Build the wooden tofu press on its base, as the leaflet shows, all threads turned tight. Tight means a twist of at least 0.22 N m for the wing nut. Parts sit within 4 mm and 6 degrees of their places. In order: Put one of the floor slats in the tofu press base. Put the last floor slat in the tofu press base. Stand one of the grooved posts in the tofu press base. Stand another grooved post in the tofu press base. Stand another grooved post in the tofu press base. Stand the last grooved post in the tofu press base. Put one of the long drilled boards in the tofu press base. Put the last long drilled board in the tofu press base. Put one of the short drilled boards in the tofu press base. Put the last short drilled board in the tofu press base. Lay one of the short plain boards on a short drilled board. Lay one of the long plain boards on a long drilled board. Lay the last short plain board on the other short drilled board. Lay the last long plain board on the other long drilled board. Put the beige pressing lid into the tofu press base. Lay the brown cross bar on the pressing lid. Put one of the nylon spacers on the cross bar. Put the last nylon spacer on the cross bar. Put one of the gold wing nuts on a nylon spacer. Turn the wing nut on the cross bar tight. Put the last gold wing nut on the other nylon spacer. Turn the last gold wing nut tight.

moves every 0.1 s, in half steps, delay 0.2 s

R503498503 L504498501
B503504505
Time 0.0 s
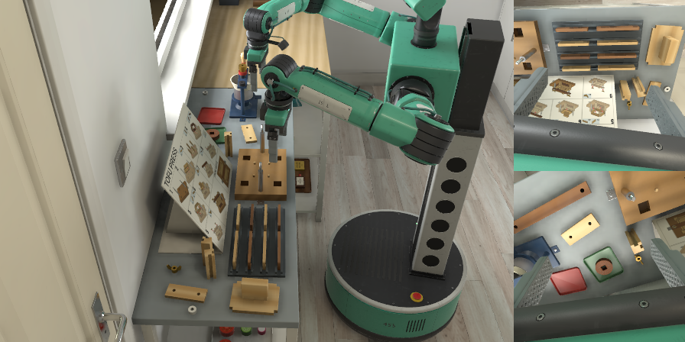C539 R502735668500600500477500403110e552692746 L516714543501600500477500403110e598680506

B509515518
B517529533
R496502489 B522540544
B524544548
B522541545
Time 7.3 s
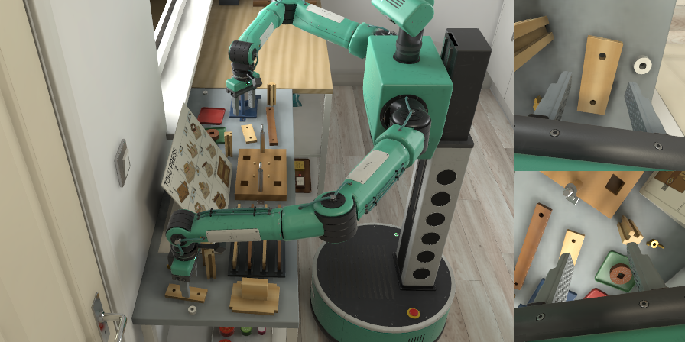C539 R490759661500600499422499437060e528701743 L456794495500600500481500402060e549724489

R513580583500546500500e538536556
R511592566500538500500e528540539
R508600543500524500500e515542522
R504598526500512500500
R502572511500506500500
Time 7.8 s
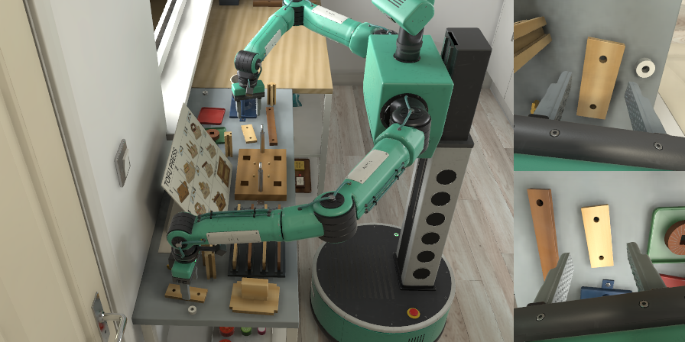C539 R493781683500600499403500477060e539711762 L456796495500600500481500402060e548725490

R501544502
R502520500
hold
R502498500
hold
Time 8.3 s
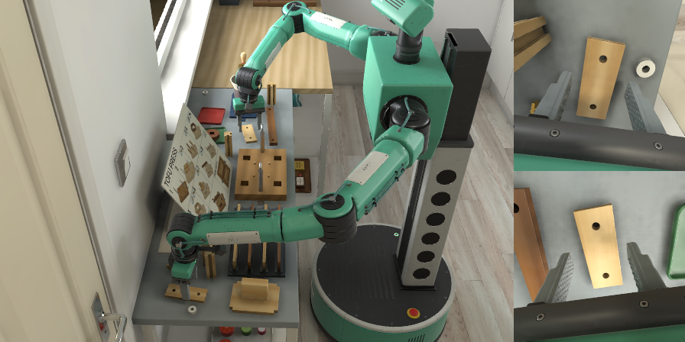C539 R493796685500600500402500481060e540718763 L456796495500600500481500402060e548725490

hold
hold
hold
R503496503
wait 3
L501510502498500500500
L501522502
L501528502
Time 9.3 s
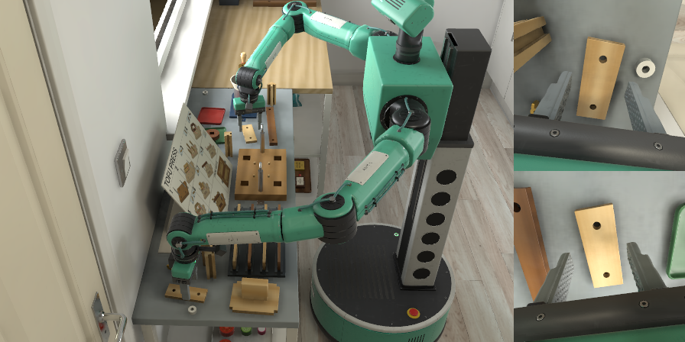C539 R494796685500600500402500480060e540718763 L456796495500600500481500402060e548725490

L502524500e492504508
L502514500
hold
hold
hold
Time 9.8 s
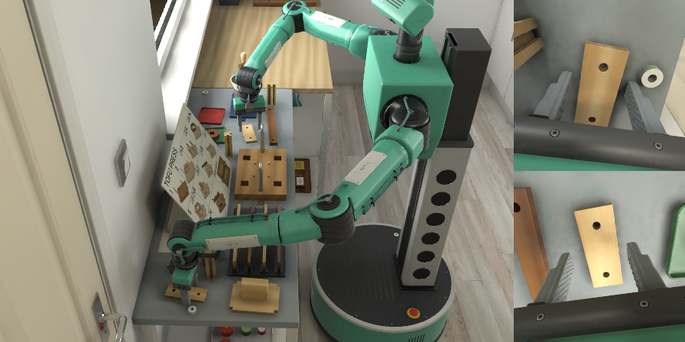C539 R493796685500600500402500480060e540718763 L456803495500600499481500402060e547727491

L504496501500500500473
hold
hold
hold
L501494502
L501480502
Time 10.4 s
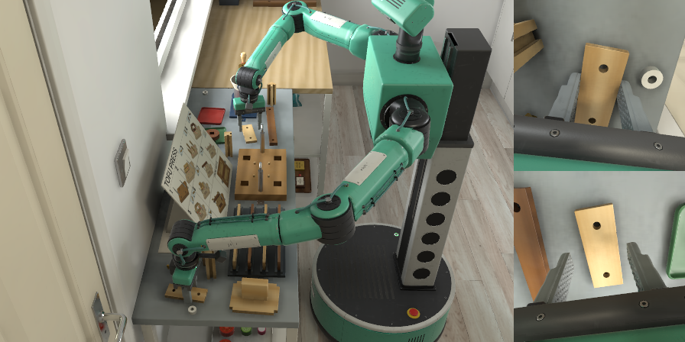C539 R493796685500600500402500480060e540718763 L456803495500600500481500402041e547727491

L501458502
L502424500
L503396503
L504378507500502500500
L509376514500504500500e502456499
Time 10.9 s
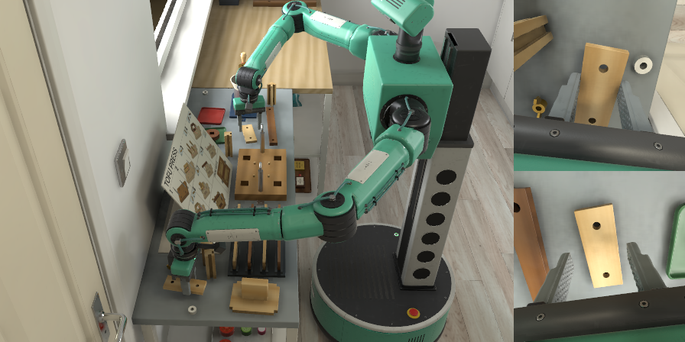C539 R493796685500600500402500480060e540718763 L456791495500600500481500402041e548724490

L522388536500512500500e512454495
L539406561500520500500e517468490
L554438585500526500500e524488485
L565466600500532498500e522492487
R502500500 L567488606500534498500e514498491
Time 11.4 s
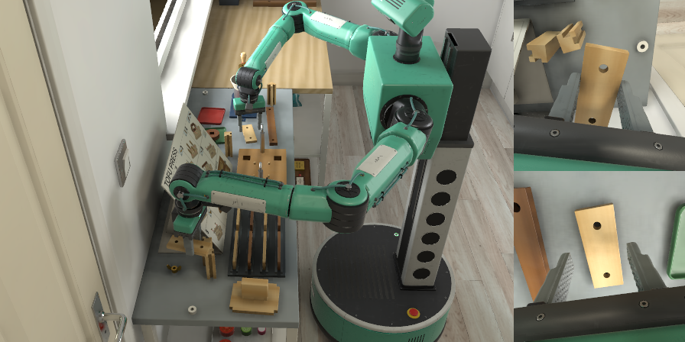C539 R493796685500600499402500480060e540718763 L464761508499600499468499405041e555713485

L568496611500536498500e507500496
L568500613500536498500e502500499
L566498612502536499500e493498504
L561498615502536499500e481498512
L554498618502538500500e469498519
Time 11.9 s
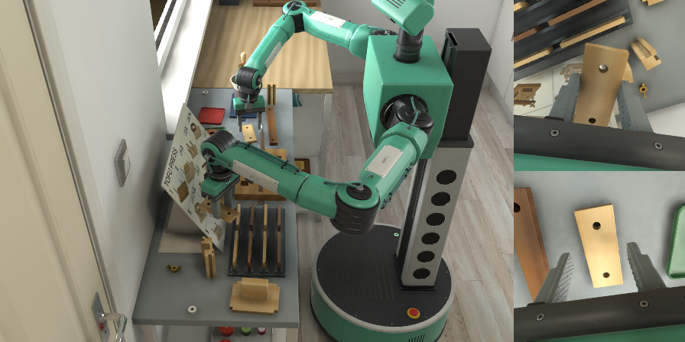C539 R493796685500600499402500480060e540718763 L480759534500600499441499419041e558712483

L549498621500538500500e456494529
L544498624500538498500e443492540
L536498624502538499500e435494550
L530498624502540499500e431490557
L524498625500540500500e424492570
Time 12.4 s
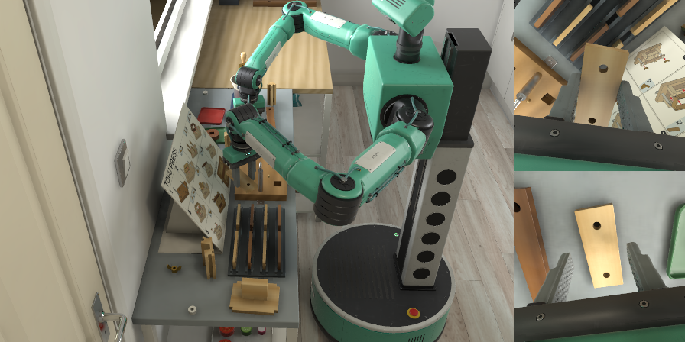C539 R493796685500600499402500480060e540718763 L494759569500600499415499448041e546710492

L517498625500540500500e424490578
L513498626502540500500
L510502624502538500500
L509522615502536500500
L508544603502534500500e446520590
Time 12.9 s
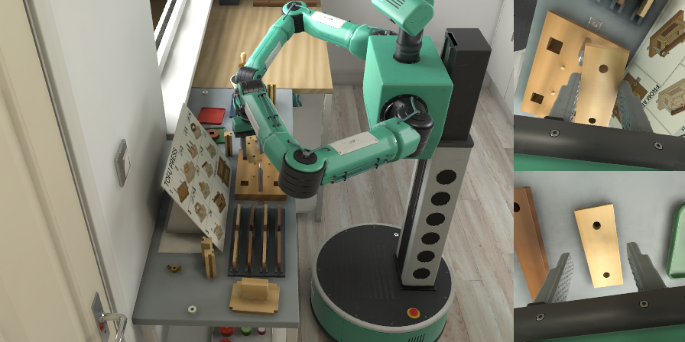C539 R493796685500600499402500480060e540718763 L498759600500600499402500480041e530707509

L507570574500524500500e461530567
L504590544502514500500e478542542
L502598517502506500500e488554518
L501590502e492552506
L503570497
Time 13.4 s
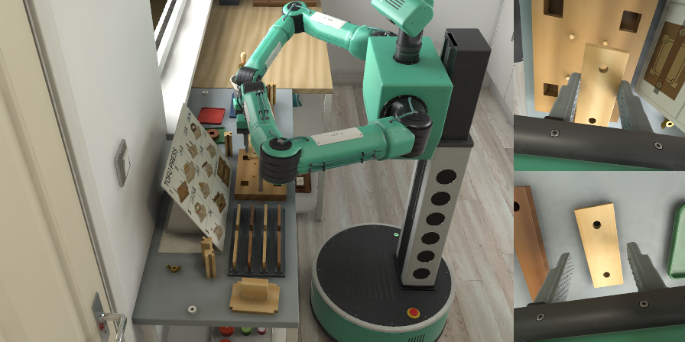C539 R494796686500600499402500480060e540719763 L499777621500600499400500503041e517714530

L503550497
L502520499
L502506499
hold
L502498499
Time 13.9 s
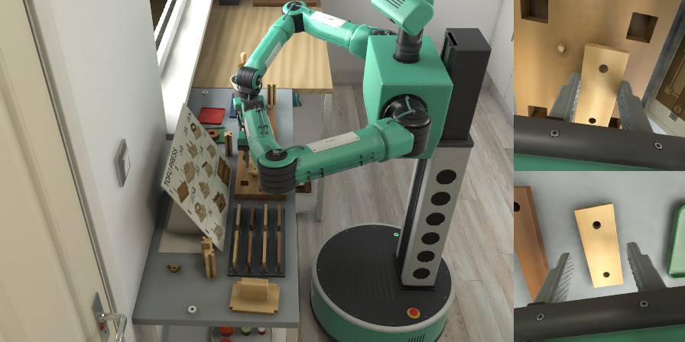C539 R493796686500600499402500480060e540718763 L499791621500600500400500503041e516723531

hold
hold
L500498498
L501498496
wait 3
R501510496502500500500 L499504496
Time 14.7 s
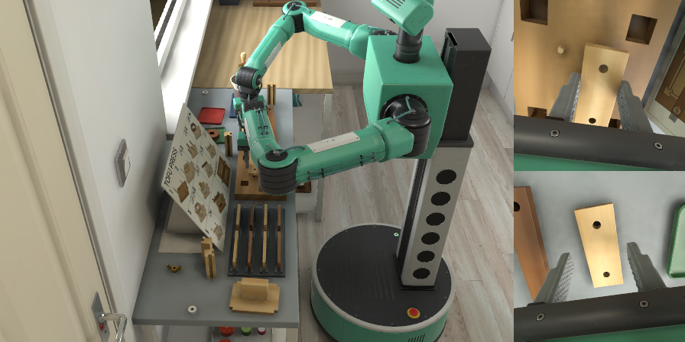C539 R493796686500600499402500480060e540718763 L499791621500600500400500503041e517723530

R500520492 L498510493
R500524492 L498514493
R501524496 L499514496
R502514500 L502514499
L502512500
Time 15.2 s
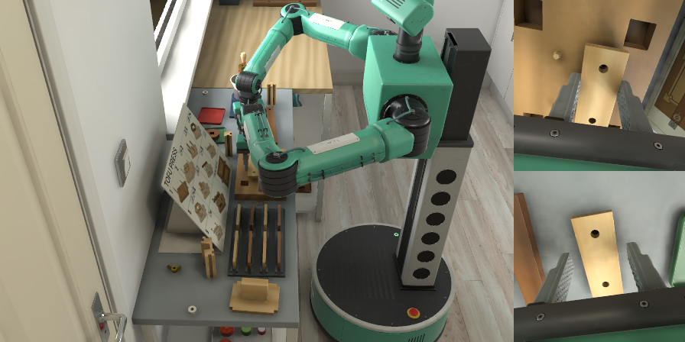C539 R493800684500600500402500480060e538720761 L498794620500600500400500503041e517724530

L502510499
hold
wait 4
R501498496
hold
R502498499
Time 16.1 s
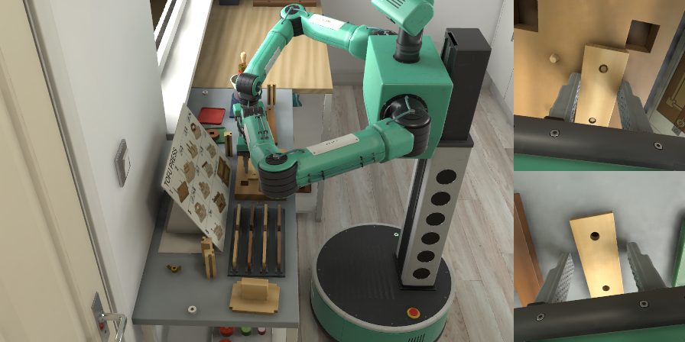C539 R493802685500600500402500480060e538721761 L498796620500600500400500503041e517726530

hold
hold
R502498499500500500473 L502500499500500500512
hold
hold
hold
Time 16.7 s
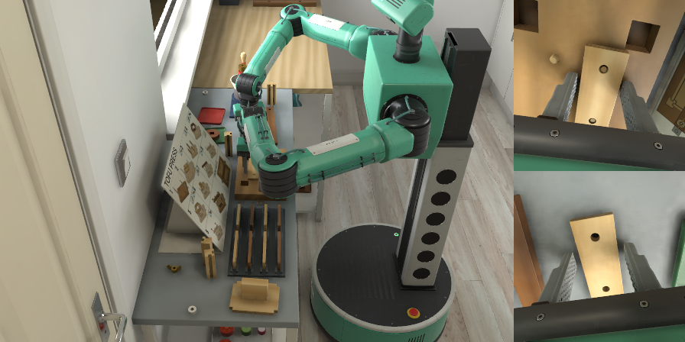C539 R493802684500600500402500480043e538721761 L498796620500600499400500503053e517726530

R502490500 L500488500
R502476499 L500474500
R515458487 L502446499
R540446470500502500500 L502414499
R567452452500506500500 L499394485e507442487
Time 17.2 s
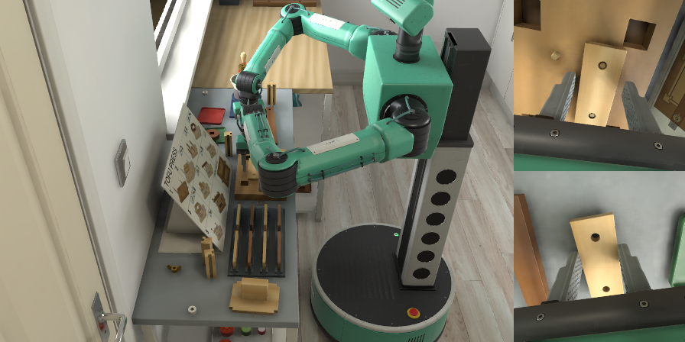C539 R494798684500600500402500481041e538720761 L498792620500600500400500503053e517725530

R584472440500506500500e484484480 L494392466500498500500e515440473
R592486432500506500500 L486410439500496500495
R594490426500508500500 L476440410500496500500
R591494421500508498500 L473474391500494500500
R579490412500508498500 L470492384500494500500e553502424
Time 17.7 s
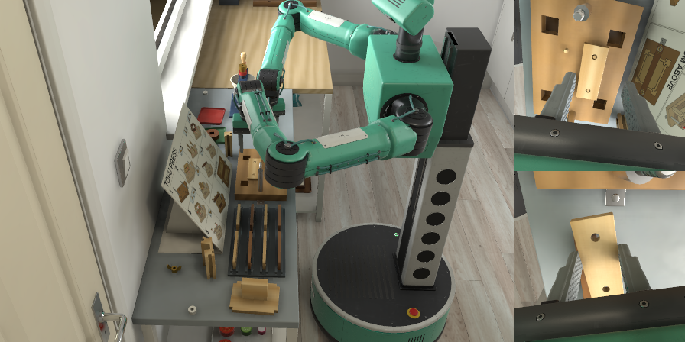C539 R514790669499600500401499486041e535715758 L496767610499600500400499501048e521711522

R554488402500510500500 L471504382500494500500e556506427
R521486394500512500500 L471506382500494500500e557508433
R484486393498512500500 L470506384498494500500
R452488400498510500500 L470504384498494501500
R437492413498508500500 L470504386500492502500
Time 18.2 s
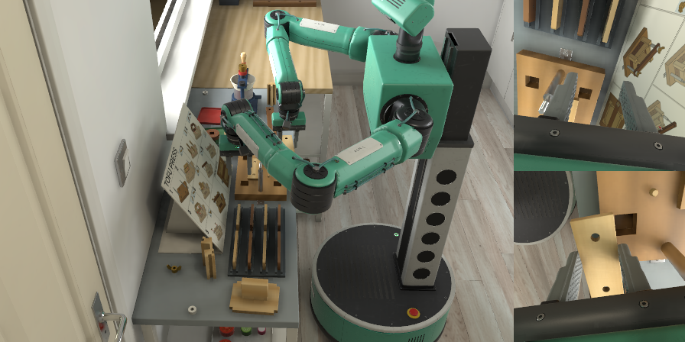C539 R527787642500600501400500495041e522715735 L487766578500600500400500496048e536712501

R435496421500508502500e480502421 L472504386500492500500
R448506440500508502500e486504437 L472504384498494500500
R473520469e493512468 L470506384498494501500
R491522494 L471504388498494501500e532500479
R499510504 L471502388498494501500
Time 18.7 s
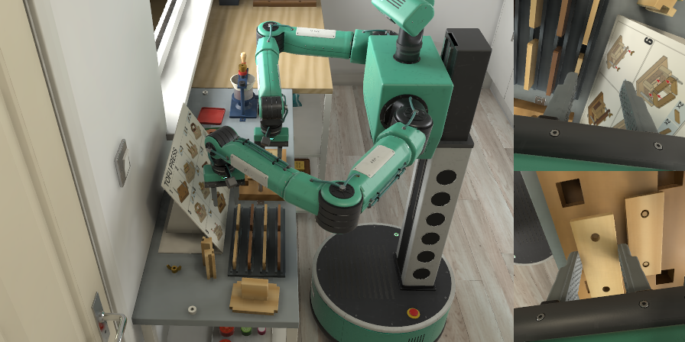C539 R512787621501600501400501503041e515716713 L478768545500600500401500489048e550715488

L471504390500494502500
L474510395500494500500
R502500500 L480518419498494500500
L489526458
R501498502 L498524489
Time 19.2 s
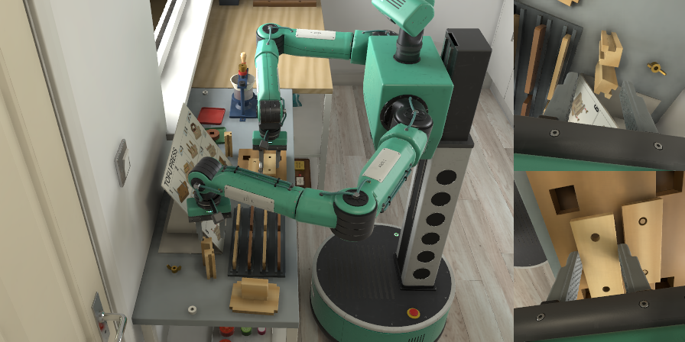C539 R511790621500600500400500503041e514718712 L470771515501600501401501484048e558716484

L502510500500500502500
hold
hold
hold
hold
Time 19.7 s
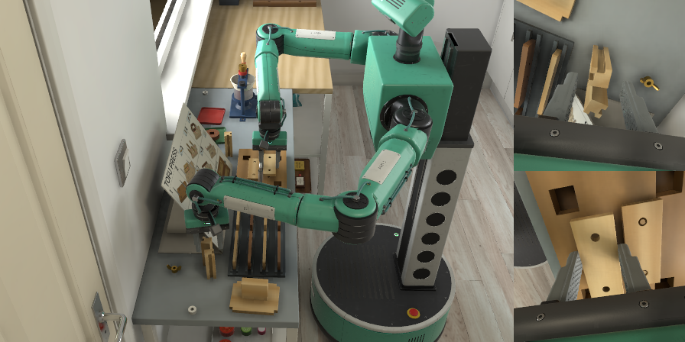C539 R511790621500600500400500503041e514718711 L469775512500600500401500483048e558718483

L501498504
R503498505 L501496506
hold
hold
L503498503
hold
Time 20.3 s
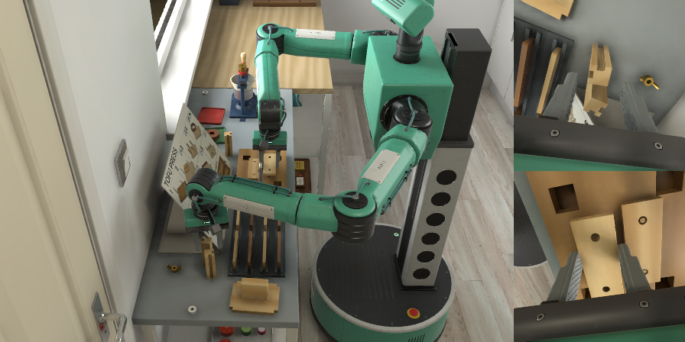C539 R511790621500600500400500503041e514718712 L469775512500600500401500483048e558718483

R501500502
R500504500 L502506500
R499508498 L502518500
R499510498 L502530500
R500510500 L502536500499502498500e491508504
R501510502 L502532500e488506505
R501510502 L501524502500500500500e491504504
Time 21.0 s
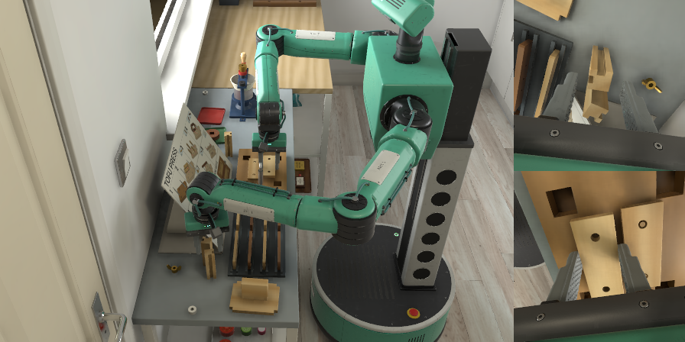C539 R510792621500600500400500503041e514719711 L469779512500600500401500483048e558719483

R501506502 L503512503
hold
hold
hold
R501500502500500500512 L501498502500500500469
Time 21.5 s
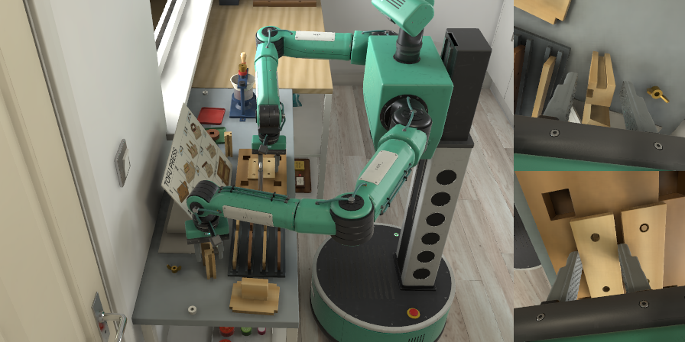C539 R510794621500600500400500503041e514720711 L469785512501600500401501483048e557720484

hold
hold
hold
R501492502 L502490500
R501476502 L502474500
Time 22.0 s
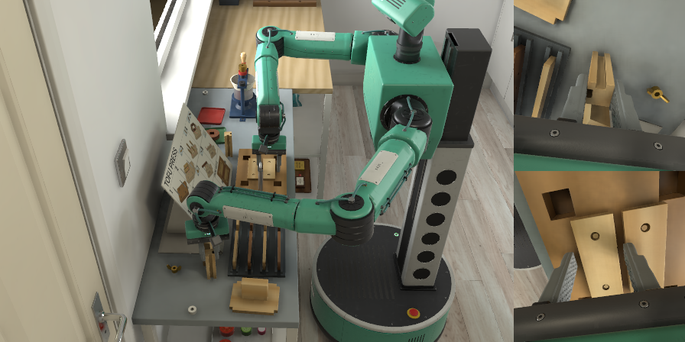C539 R510794621500600500400500503053e514720711 L469785512501600500401501483025e557720484

R505452512500498500500 L501446502
R512426528500494500500 L503414503
R520422554500490500495 L504392507
R529446587500484500500 L505382512500496500500e492466506
R536470609500480500500 L508402537500486500500e485466511
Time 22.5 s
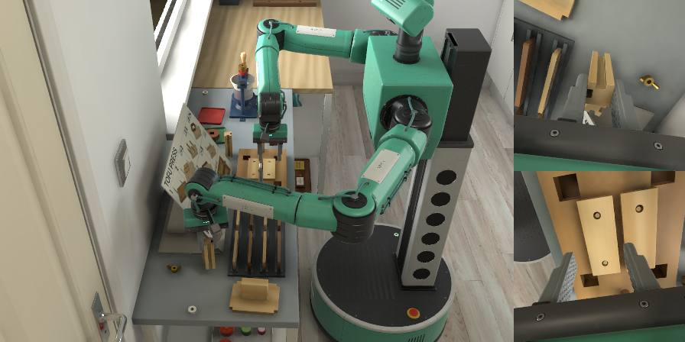C539 R512782625500600500400500500052e515715714 L469771512501600500401501483025e558717483

R538486616500478500500 L516452578500470500500e483482512
R536492618500476498500 L526496607500456500500e478498513
R534492617500476498500 L528518616500452500500e471504518
R529492618500478500500 L528524616500452498500e466500523
R525492621500478498500 L529528618502450499500e461502528
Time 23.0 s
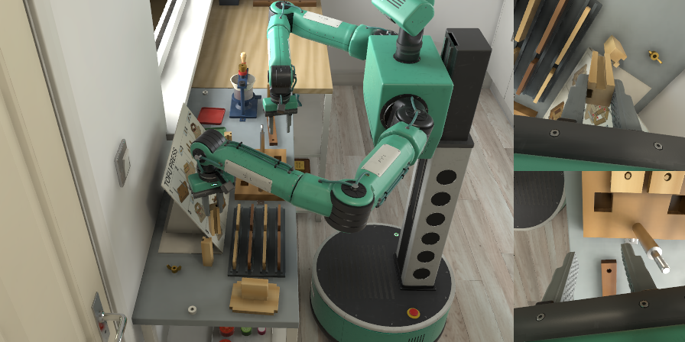C539 R521775654500600500402500480048e526710743 L473756530500600499409500459025e555712485

R516490621502476499500 L527524620502450500500e458500531
R508492621502476500500 L527526618502452500500
R500492621500476500500 L528526616500452500500
R494492622500476498500 L528526616500450500500
R485492622502478499500e604508562 L527526618502450499500e441504556
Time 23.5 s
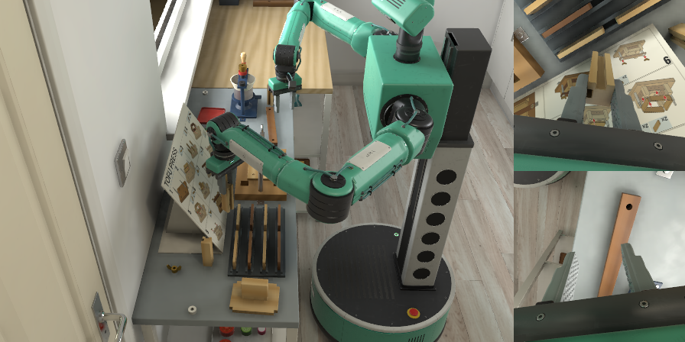C539 R526773690500600499410499457048e557712777 L481765565500600499441499420025e542712495

R478492618502478500500e596506548 L528526616502450499500e440502564
R474490617502476500500e586508537 L529526612500452500500e443502565
R472490617502476500500 L526526607500454500500
R471492612500478500500 L522520590502460500500
R473496607500480500500 L516514563502472500500
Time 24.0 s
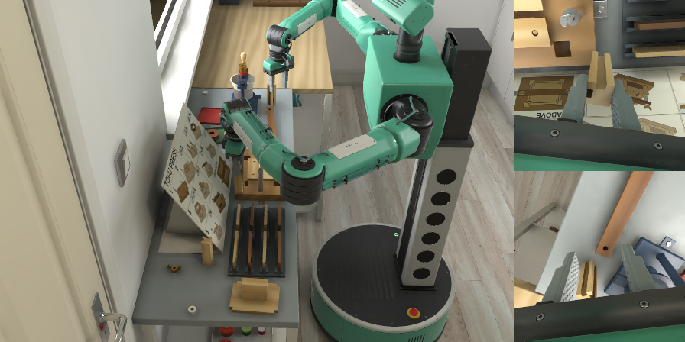C539 R520771720500600500420500440048e580714789 L487772594500600499478499402025e530712508

R480506584502484500500 L511506533502484500500
R489520545502490500500 L505502512
R497522514
R500512500
hold
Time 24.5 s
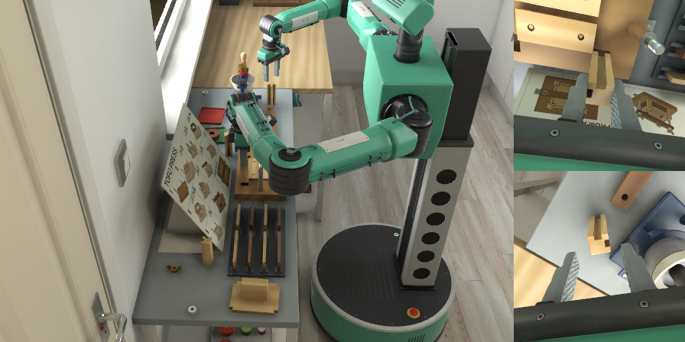C539 R515774742500600499430500429048e593717793 L490775606499600500497500400025e523714519

hold
hold
hold
R501498496 L501498496
R502496492 L502500492
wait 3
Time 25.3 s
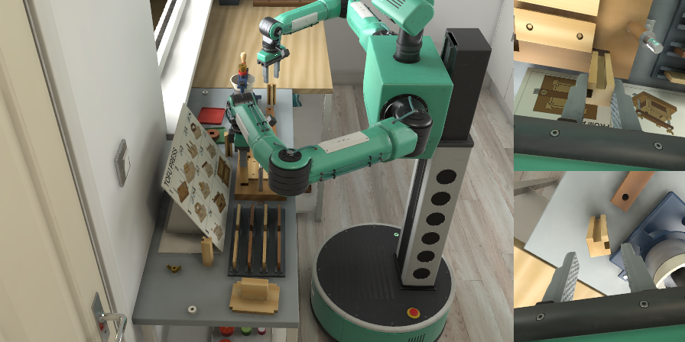C539 R515775741500600500430500429048e592717792 L490775606500600500497500400025e523714518

R502508499 L502504500
R505520497 L502510500
R505530497 L502512499
R504536499 L502512499
R502534499 L502518499
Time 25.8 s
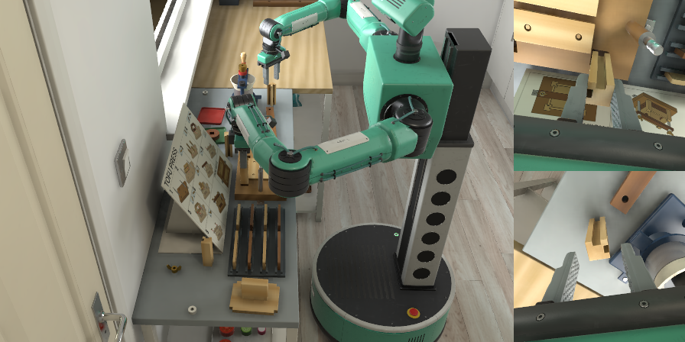C539 R515777741500600500429500429048e592718792 L490777606500600500497500400025e523715518

R502524499 L500522498
R500510498 L501524496
L503520497
L503512497
hold
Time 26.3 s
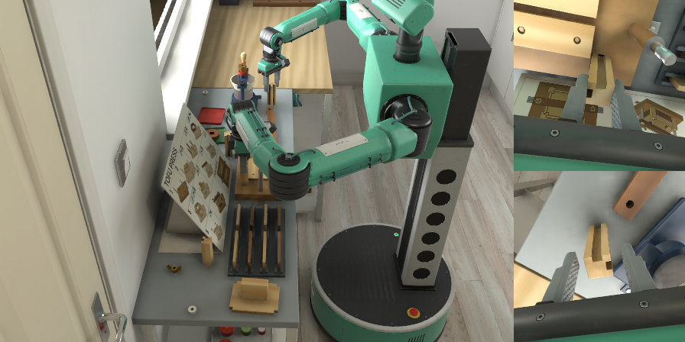C539 R515785741500600500429500429048e592719792 L490782606500600500496500400025e523718518

hold
R502498499500498500469 L501500496498500500514
Le496492507
hold
hold
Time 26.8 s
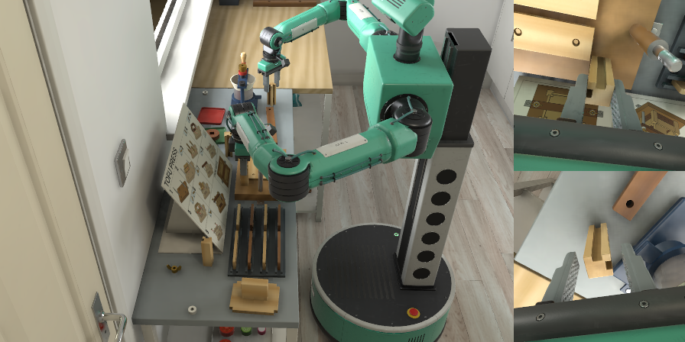C539 R515785741500600500430500429044e592719792 L490784606500600500496500400035e522719518

hold
hold
R501488496 L502488499
R501474496 L502470499
R503458478500506500500e487484495 L498444483501508502500
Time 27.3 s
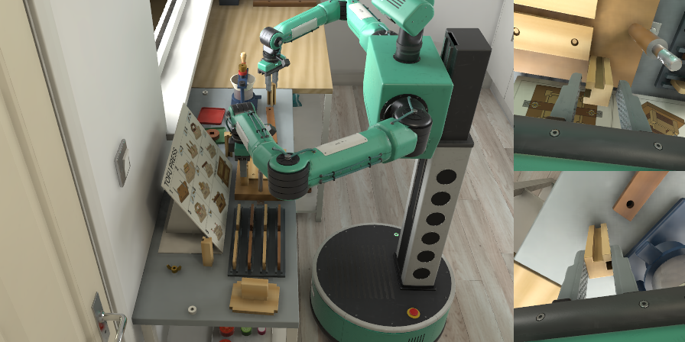C539 R515785741500600500430500428025e592719792 L490783605500600499496499400039e522718519

R504446448500514500500 L489418460501522504500
R506452415502518500500 L480420429501540506509
R505474392502524500500 L471450396502558507500
R506490380500528500500 L465474379502568507500e564502421
R506494378498528500500 L464482376504572509500e567502428
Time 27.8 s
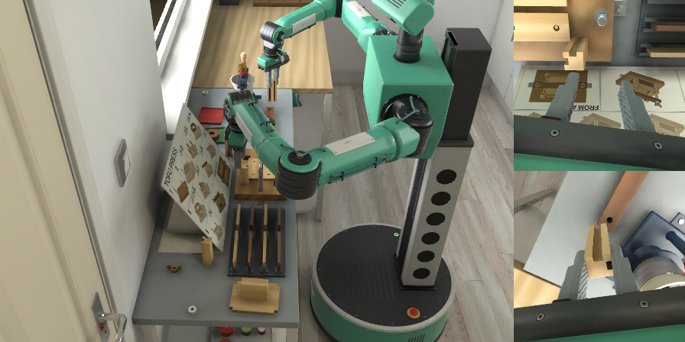C539 R516774728500600500423500437025e586716791 L487767595496600501474500403048e527711512

R508492381500528500500 L464482376504574509500e567506434
R508492381500528502500 L466484377504574507500e563514443
R506492378500528502500 L466484377506574508500e556512454
R506494380498528500500 L466484377506574508500e545510466
R506494382498528500500 L467486379507574506500e532510477
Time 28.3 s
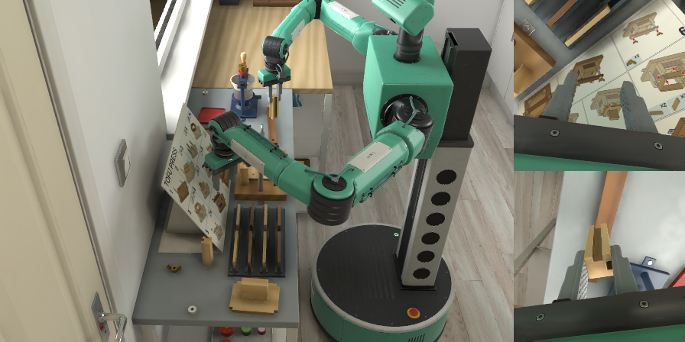C539 R517772695500600501409500460025e560712779 L476762561494599510419500442048e546713492

R507494383498528500500 L469490380507574504500e517508488
R507492383500528502500 L472512393505566503500
R507492383500530502500e423484391 L479550415504552501500
R507496386498528500500e435486394 L486570445502534500500
R505500392498526500500 L495560476500516502500
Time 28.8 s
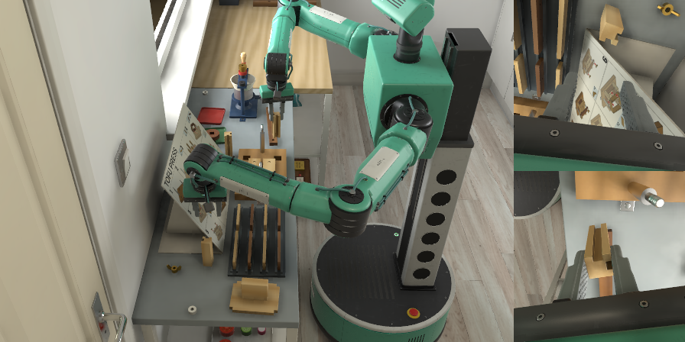C539 R518771661500600501401500485025e534708755 L467763529501598520400500503048e555716485

R507508419500520502500 L500536498
R505522460500510502500 L503512505
R502524490
hold
R501500502 L501496502500500500500
